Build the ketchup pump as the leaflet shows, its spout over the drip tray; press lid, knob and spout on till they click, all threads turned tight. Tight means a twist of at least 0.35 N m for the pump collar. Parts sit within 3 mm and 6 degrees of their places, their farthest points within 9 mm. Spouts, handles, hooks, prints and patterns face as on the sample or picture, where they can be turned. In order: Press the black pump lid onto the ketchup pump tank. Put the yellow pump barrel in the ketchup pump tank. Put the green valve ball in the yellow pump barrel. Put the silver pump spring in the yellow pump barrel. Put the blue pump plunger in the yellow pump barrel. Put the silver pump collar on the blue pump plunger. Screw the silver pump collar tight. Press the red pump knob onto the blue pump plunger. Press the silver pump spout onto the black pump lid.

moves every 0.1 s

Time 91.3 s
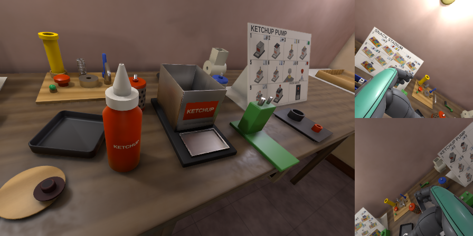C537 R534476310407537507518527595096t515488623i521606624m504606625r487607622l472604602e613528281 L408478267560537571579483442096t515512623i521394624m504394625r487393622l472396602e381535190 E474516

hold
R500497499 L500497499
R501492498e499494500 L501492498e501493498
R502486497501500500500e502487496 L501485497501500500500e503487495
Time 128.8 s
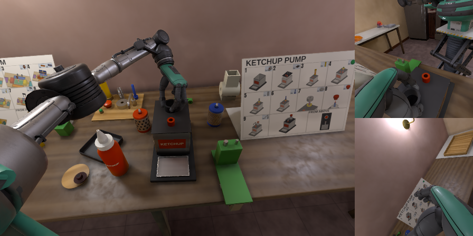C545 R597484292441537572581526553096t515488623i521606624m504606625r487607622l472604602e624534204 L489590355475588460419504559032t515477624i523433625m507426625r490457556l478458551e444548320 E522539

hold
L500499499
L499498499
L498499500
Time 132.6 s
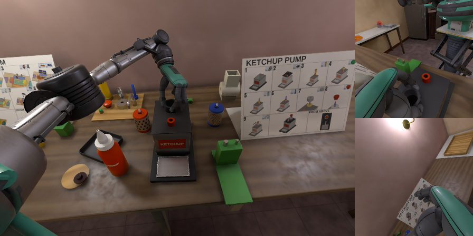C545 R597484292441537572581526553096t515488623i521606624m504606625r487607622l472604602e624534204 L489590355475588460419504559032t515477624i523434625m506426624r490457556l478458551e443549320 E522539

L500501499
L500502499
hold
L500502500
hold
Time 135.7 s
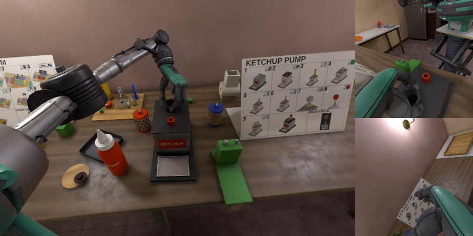C545 R597484292441537572581526553096t515488623i521606624m504606625r487607622l472604602e624534205 L489590356475588459419504559032t515476624i524433625m507425625r490457556l478458551e445548320 E522539

L500501500
L500502500
hold
hold
L502501502
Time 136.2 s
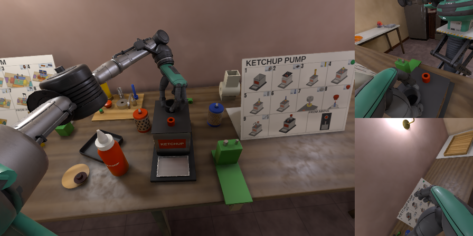C545 R597484292441537572581526553096t515488623i521606624m504606625r487607622l472604602e624534205 L489590356475588460419504559032t515476624i523433625m507425625r490457556l478458551e445549320 E522539

L503500502
L502500501
L502499500
hold
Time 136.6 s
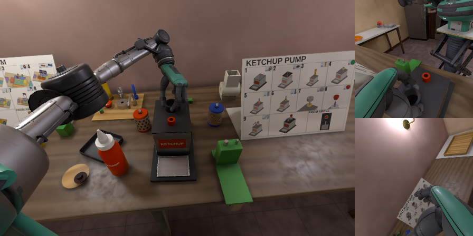C545 R597484292441537572581526553096t515488623i521606624m504606625r487607622l472604602e624534205 L490590356475588460419504559032t516477624i524433625m507425625r490457556l478458551e445548320 E522539

hold
L501500500
L501501500
L501501500
hold
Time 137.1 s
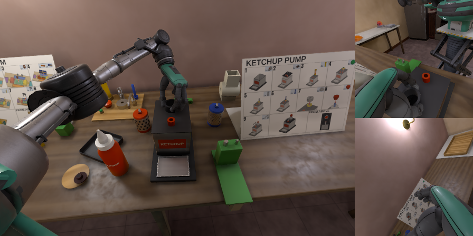C545 R597484292441537572581526553096t515488623i521606624m504606625r487607622l472604602e624534205 L490590356475588460419504559032t515477624i524433625m507425625r490457556l478458551e445548320 E522539

L503500500
L502499499t501471490i499508497m499523491
L501500499
hold
L500501499
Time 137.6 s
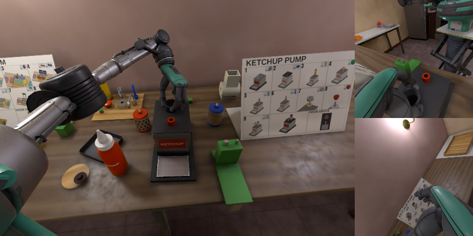C545 R597484292441537572581526553096t515488623i521606624m504606625r487607622l472604602e624534204 L490590355475588460419504559032t515477624i524434624m507426624r490457556l478458551e445549320 E522539

Lt501470490i499506499
L501501500
L502500499
L501500498
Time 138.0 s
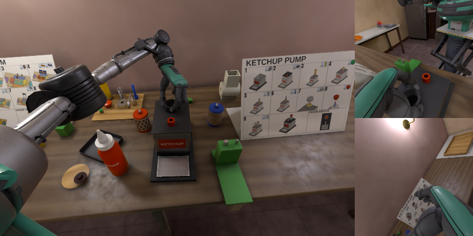C545 R597484292441537572581526553096t515488623i521606624m504606625r487607622l472604602e624534204 L490590355475588460419504559032t515477624i524434625m507426624r490457556l478458551e444549320 E522539

L500500499
hold
L500501499
hold
L500502500
L500501499
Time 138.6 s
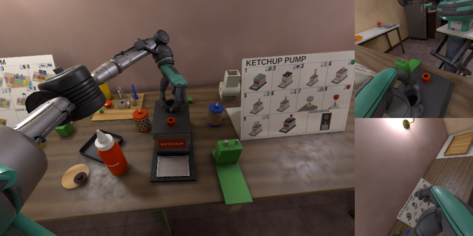C545 R597484292441537572581526553096t515488623i521606624m504606625r487607622l472604602e624534204 L489590355475588460419504559032t515477624i524434625m507426624r490457556l478458551e444549320 E522539

L500500498
hold
L499501499500500500500
hold
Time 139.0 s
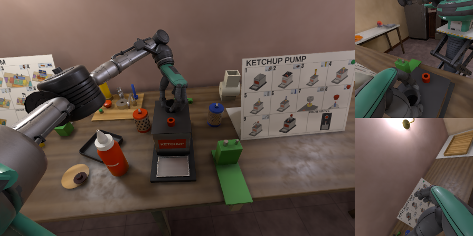C545 R597484292441537572581526553096t515488623i521606624m504606625r487607622l472604602e624534204 L489590355475588460419504559032t515477624i524434625m507426624r490457556l478458551e443549320 E522539

L500502499
hold
L499500498
hold
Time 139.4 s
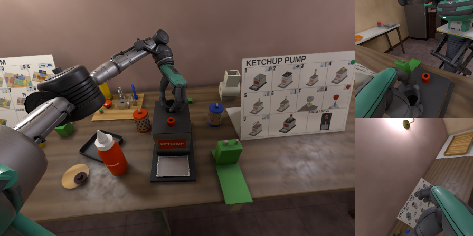C545 R597484292441537572581526553096t515488623i521606624m504606625r487607622l472604602e624534204 L489590355475588460419504559032t514477624i524434625m507426624r490457556l478458551e443549320 E522539

L499500500t503470490i499506498
L499501500
hold
L499502499
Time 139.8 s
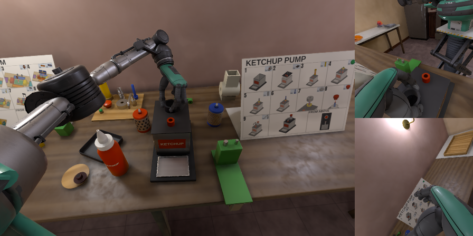C545 R597484292441537572581526553096t515488623i521606624m504606625r487607622l472604602e624534204 L489590355475588460419504559032t515477624i524434625m507426624r490457556l478458551e443549320 E522539

hold
L498500499
hold
L499501500
hold
L499502500
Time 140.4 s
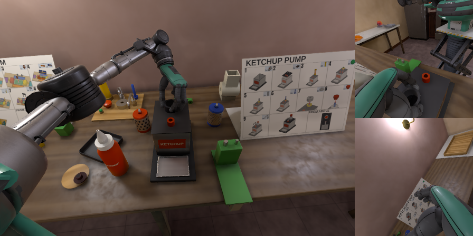C545 R597484292441537572581526553096t515488623i521606624m504606625r487607622l472604602e624534205 L489590355475588460419504559032t515477624i524434625m507426624r490457556l478458551e443549320 E522539

hold
L498501499
L496500500
L496500499
L496500499
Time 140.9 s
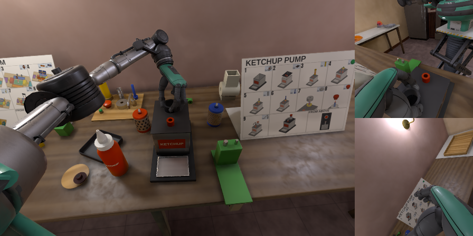C545 R597484292441537572581526553096t515488623i521606624m504606625r487607622l472604602e623534204 L489590355475588460419504559032t515477624i524434625m507426624r490457556l478458551e442549320 E522539

L497499501
hold
hold
L498500500
hold
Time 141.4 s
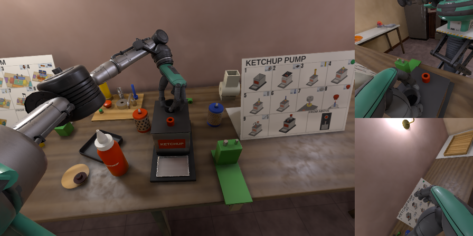C545 R597484292441537572581526553096t515488623i521606624m504606625r487607622l472604602e624534204 L489590355475588460419504559032t514477624i524434625m507426624r490457556l478458551e443549320 E522539

hold
L498501500
L498503500
L497505500
L497507500
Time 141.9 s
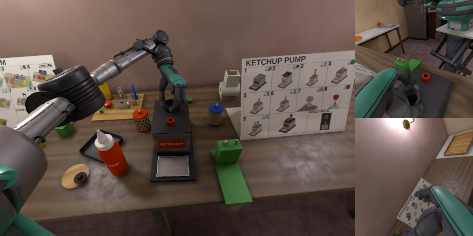C545 R597484292441537572581526553096t515488623i521606624m504606625r487607622l472604602e624534205 L489591355476588460419504559032t515476623i524434625m507426624r490457556l478458551e443549320 E522539

L497509500
L497511500
L497513500
L497515500t503470490i498511497m499518496
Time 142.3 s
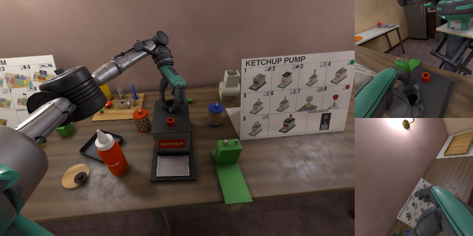C545 R597484292441536572581526553096t515488623i521606624m504606625r487607622l472604602e624534205 L489591356476589460419505559032t516476623i524434625m507426623r490457556l478458551e444549320 E522539

L497517501
L499500502500500500500
hold
hold
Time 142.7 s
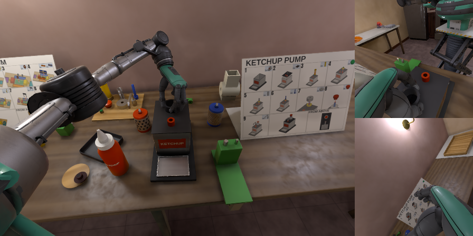C545 R597484292441537572581526553096t515488623i521606624m504606625r487607622l472604602e624534205 L489591355476589460420505559030t517475623i524434625m507425625r490457556l478458551e444550320 E522539

Lt502468489i497515495m498524493
L500501501
hold
Lt502472490i498512496m500520494
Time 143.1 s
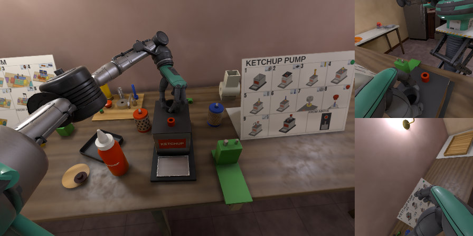C545 R597484292441536572581526553096t515488623i521606624m504606625r487607622l472604602e624534205 L489591356476589460420505560029t516475624i523436625m506425625r490457556l478458551e444550320 E522539

Lt501488497i499504499m500509498
L501501502t501500500i500499500m501500500
Lt500501500i500498500m500499500
Lt500501500i500498500m500499500
Lt500502500i500497500m500498500
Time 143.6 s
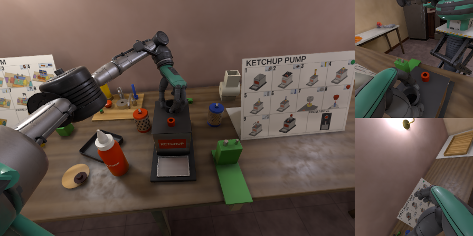C545 R597484292441537572581526553096t515488623i521606624m504606625r487607622l472604602e624534205 L489591355476589460420505559034t516477624i524433625m506422625r490457556l478458551e444550320 E522539

Lt500505500i499495500m500496500
Lt499512500i500485500m500490500r500501502l500501501
Lt499515500i499478499m499482499r500502506l501502505
Lt499513500i500484500m499481499r500502504l500501504
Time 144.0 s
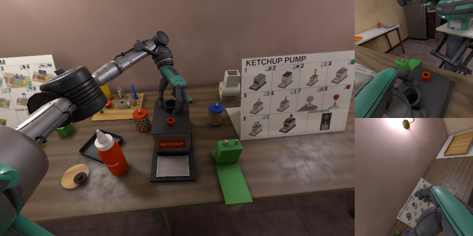C545 R597484292441537572581526553096t515488623i521606624m504606625r487607622l472604602e624534204 L489591356476589460420505559062t516489624i524415625m506409625r490459560l478460554e444549320 E522539

Li500493500r500503504l500501503
Lt499506501m500500501r500501505l501502503
L500497502t499507500i500498500m501503501
L502491505t499508500i500496500l501501502
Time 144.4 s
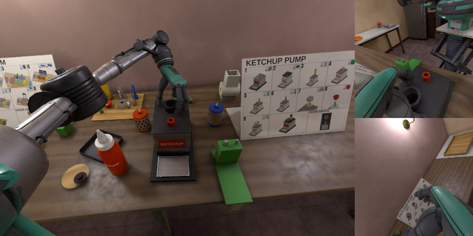C545 R597484292441537572581526553096t515488623i521606624m504606625r487607622l472604602e624534204 L489591356476589460419505559075t515498624i524410625m506404625r490460565l479462557e445549320 E522539

L502484507501499500500t500504499m501502500l500500501e506482503
L499478508503495499500t501500500m500503500r500500501l500499501e494482503
L490477512506490498500t500498500e478487501
L478480517509486496500l500499501
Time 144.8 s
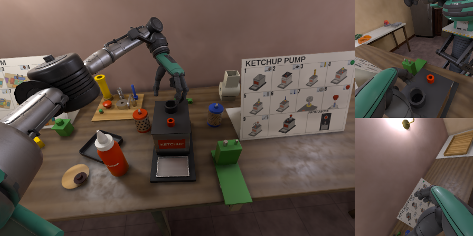C545 R597485292441537572581526553096t515488623i521606624m504606625r487607622l472604602e624534204 L487582361481591464414503551077t515499624i524408625m506407625r490460566l479461559e442543321 E522539

L467484523512482496500t500499500
L459489527513481496500l500500501
L456494528513481497500
L455497527512482497500
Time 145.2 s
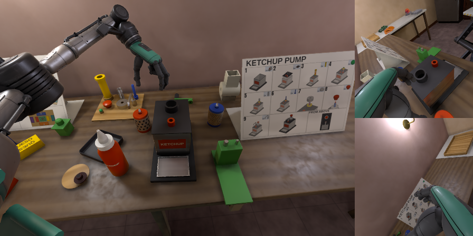C545 R597484292441537572581526553096t515488623i521606624m504606625r487607622l472604602e624534204 L471578373495597478403501526076t515499624i524408625m506407625r490460566l478461559e424541317 E522539

L455499527512482498500
L454500527512483498500e471497486
L454501527512483498500e473495485
L455502527512483500500
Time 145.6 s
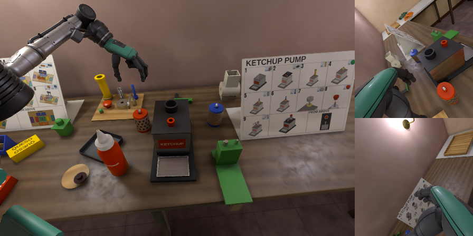C545 R597484292441537572581526553096t515488623i521606624m504606625r487607622l472604602e624534204 L451579385501600495400501501076t515499624i524408625m506407625r490460566l478461560e412540311 E522539

L456502527512483502500
L456501527512483504500
L457501527512483505500
L457502527512483505500
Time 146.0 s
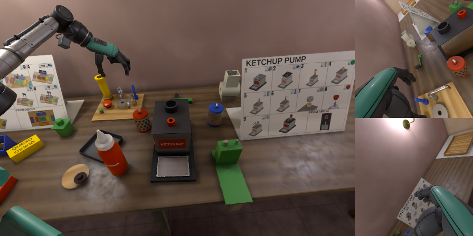C545 R597484292441537572581526553096t515488623i521606624m504606625r487607622l472604602e624534204 L433579398495599512403498476076t515499624i524408625m506407625r490460566l478461560e406539308 E522539

L457504527512483504500
L458505527512483504500
L461506525511483505500
L467506522510485504500
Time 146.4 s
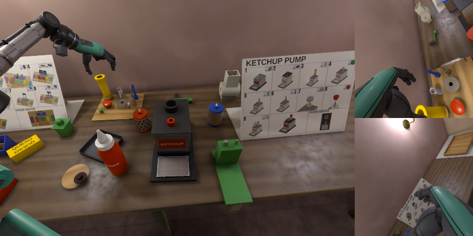C545 R597484292441537572581526553096t515488623i521606624m504606625r487607622l472604602e624534204 L415581409485596525412499452076t515499624i524408625m506407625r490460566l478461560e403540306 E522539

L476507517508489503500
L486507511505493503500
L494506506503496502500
hold
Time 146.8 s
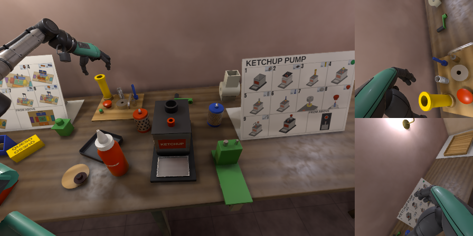C545 R597484292441537572581526553096t515488623i521606624m504606625r487607622l472604602e624534204 L409584414480593530417500444076t515499624i524408625m506407625r490460566l478461560e403541305 E522539

hold
hold
hold
R500500500 L499506502t500494500i500506500m500505500
L497512504
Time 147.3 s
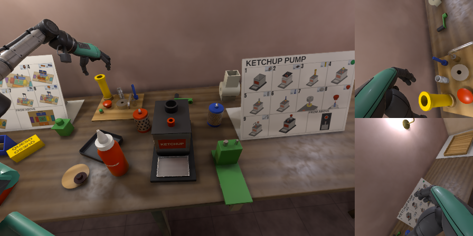C545 R597484292441537572581526553096t515488623i521606624m504606625r487607622l472604602e624534204 L409585414479593530417500444074t515498624i524409625m506408625r490460566l478461560e403542306 E522539

L497517506t500494500i500506500m500505500
L496518506t500495500i500506500m500505500
L496518506t500495500i500506500m500505500
L496515505t500495500i500506500m500505500
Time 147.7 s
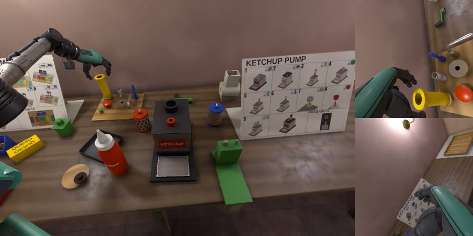C545 R597484292441537572581526553096t515488623i521606624m504606625r487607622l472604602e624534204 L407592417480593530417500444059t515490624i524417625m506415625r490460566l478461560e409544309 E522539

L498510503t500495500i500505500m500505500
L499505501t500496500i500505500m500505500
Lt500496500i500505500m500505500
L500500500t500496500i500505500m500505500
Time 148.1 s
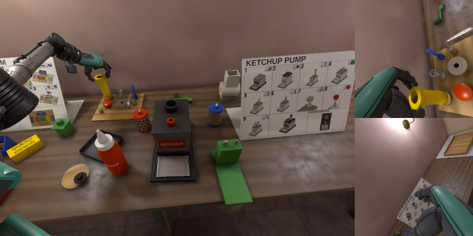C545 R597484292441537572581526553096t515488623i521606624m504606625r487607622l472604602e624534204 L406595418479593530417500444048t515485624i524424625m506421625r490460566l478461560e412544311 E522539

Lt500496500i500505500m500505500
Lt500496500i500504500m500505500
Lt500501500i500499500m500505500
L499499500m500502500
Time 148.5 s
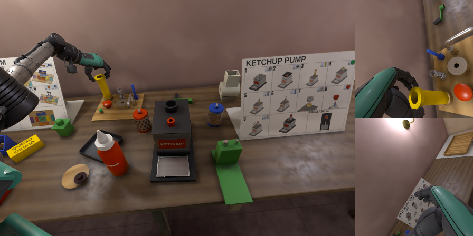C545 R597484292441537572581526553096t515488623i521606624m504606625r487607622l472604602e624534204 L406595418479593530417500444043t515484624i524426625m506426625r490460566l478461560e412544311 E522539

L499498500t500494499i499503499
L499494500t501487498i499506499m500503498r500500497l501499498
L500489500t501483498i499508499m500506498
L500485500t501485498r500500497l501499497
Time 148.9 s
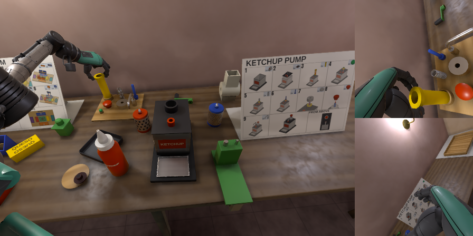C545 R597484292441537572581526553096t515488623i521606624m504606625r487607622l472604602e624534204 L406593418479593530417500444041t515482624i524427625m506426625r490460564l479460558e412544311 E522539

L501483500t500486498i499508499m500507498r500500497
L503478498500501501500r500500497l500500498
L506472495499504502500r500500497l500500498e491487495
L516467489499506502500r500500497l500500498
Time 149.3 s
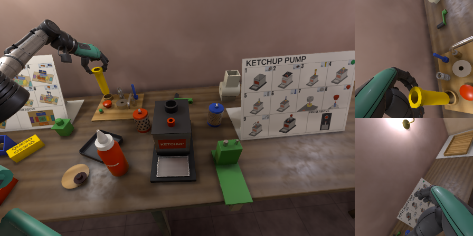C545 R597484292441537572581526553096t515488623i521606624m504606625r487607622l472604602e624534204 L408584417479593530416498446040t515482624i524427625m506427625r490460561l479460555e409540310 E522539

L525464483499508502500
L533468477498509503500r500499497l500499498
L538472475498508503500
L542478474499508503500
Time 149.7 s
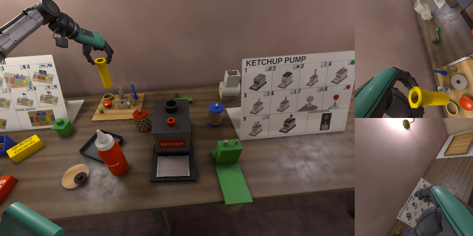C545 R597484292441537572581526553096t515488623i521606624m504606625r487607622l472604602e624534204 L421571408478593531410494456040t515482624i524427625m506427625r490459558l478459553e401537304 E522539

L543482473499508502500r499499499l500499498
L543485472498508502500
L543486471498508502500e495493496
L543488471498507502500r500498499
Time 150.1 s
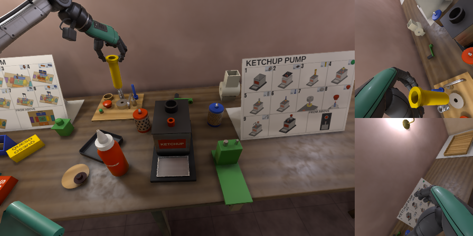C545 R597484292441537572581526553096t515488623i521606624m504606625r487607622l472604602e624534204 L439565396478592532406489467040t515482624i524427625m506427625r490459557l478458551e396535300 E522539

L544489471498507502500
L544490471499507503500
L544489472499507502500
L544489472499507502500
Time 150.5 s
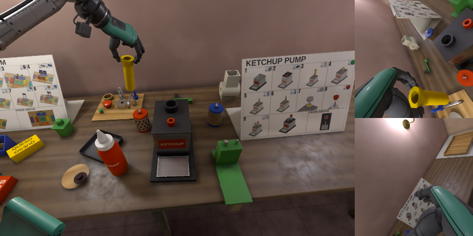C545 R597485292441537572581526553096t515488623i521606624m504606625r487607622l472604602e624534204 L457560384478592533404485477040t515482624i524427625m506427625r490457556l478458551e397534301 E522539

L544489471499508502500
L544490471500508503500
L544490471499507503500e513494511
L544490471499507503500
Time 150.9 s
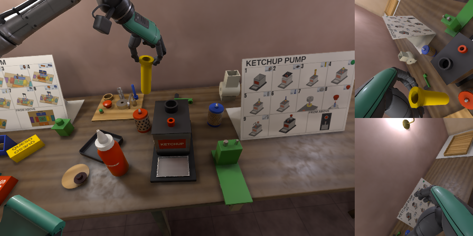C545 R597484292441537572581526553096t515488623i521606624m504606625r487607622l472604602e624534204 L476556371478591535403481488040t515482624i524427625m506427625r490457556l478458551e402533305 E522539

L544492471499507503500
L542494472500507502500
L538496474500507502500
L528500481499506502500
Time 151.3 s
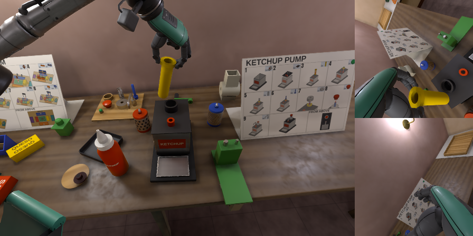C545 R597484292441537572581526553096t515488623i521606624m504606625r487607622l472604602e624534204 L494553359478590537403477498040t515482624i524427625m506427625r490457556l478458551e410531310 E522539

L517503489499504501500
L507503495
hold
hold
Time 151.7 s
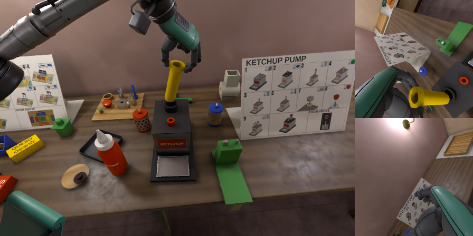C545 R597484292441537572581526553096t515488623i521606624m504606625r487607622l472604602e624534204 L498554356478590537403476502040t515482624i524427625m506427625r490457556l478458551e413531312 E522539

hold
hold
L500501498500501500500
L500502497
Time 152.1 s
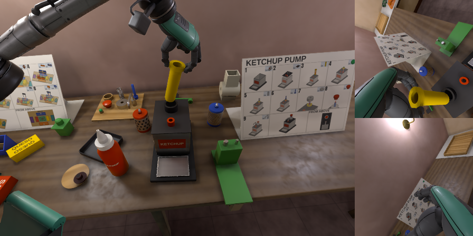C545 R597484292441537572581526553096t515488623i521606624m504606625r487607622l472604602e624534204 L498555356479590537403476502040t515482624i524427625m506427625r490457556l478458551e412531312 E522539

L500503496500501500500
L500504497500501500500
L500505498
L500505499
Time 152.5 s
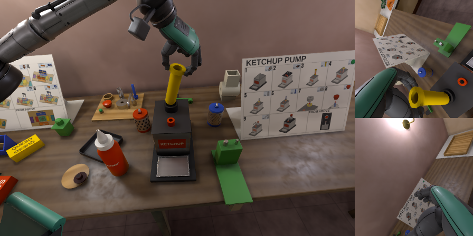C545 R597484292441537572581526553096t515488623i521606624m504606625r487607622l472604602e624534204 L499557355479591537403476504040t515482624i524427625m506427625r490457556l478458551e412532312 E522539

L500505499
L500505499
L500505500
L500504501
